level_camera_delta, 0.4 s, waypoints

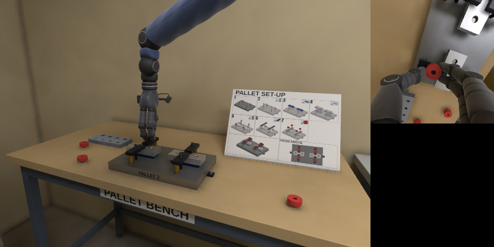R -136 279 869, -1 100 0, -13 0 -99, 27, tips 0 -25 176, 15 25 178, -15 24 178. Base. Camera 1239, 0 26 97, 100 -1 0

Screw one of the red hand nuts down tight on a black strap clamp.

R501499498500590500486t500521491i500481494m500483494 B500500500
